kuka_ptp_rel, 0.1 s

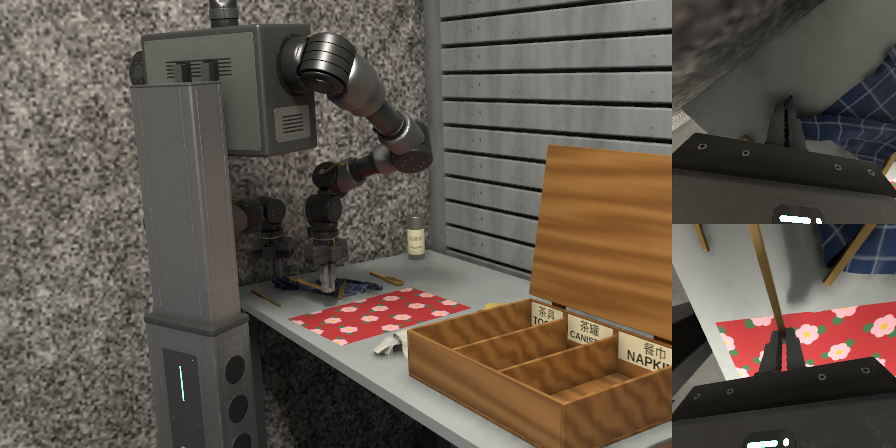R joints 58 5 -114 100 -69 -36 110, 297 -56 62, 0 0 -100, 97 -26 0, 8. L joints -3 5 -18 97 6 -88 31, 397 204 27, 10 4 -99, 34 -94 0, 3. Torso joints 944. Base. Camera -1255 -1229 639, 79 58 -21, 58 -81 -6

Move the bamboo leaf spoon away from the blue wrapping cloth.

R: PTP_REL {A1 -0.64, A2 -0.11, A3 -0.48, A4 -0.21, A5 0.49, A6 -0.66, A7 -0.76}
R: GRIP(0.1)
L: GRIP(5.7)
